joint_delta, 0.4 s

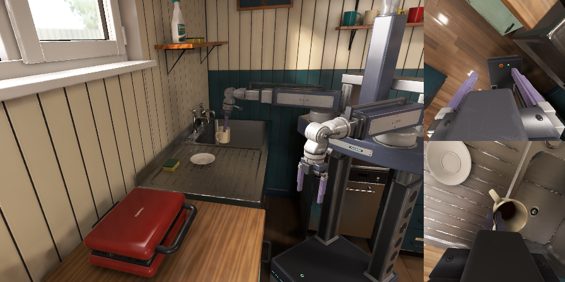R joints 59 55 68 5 -81 -30, 356 -640 1031, 15 -8 -98, -49 -87 0, 6. L joints -7 5 14 0 -90 7, 466 118 1028, 0 0 -100, 0 -100 0, 80. Torso joints 777. Camera 1139 614 1564, -45 -81 -38, -87 49 -4

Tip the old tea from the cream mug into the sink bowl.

R598516516499502487494
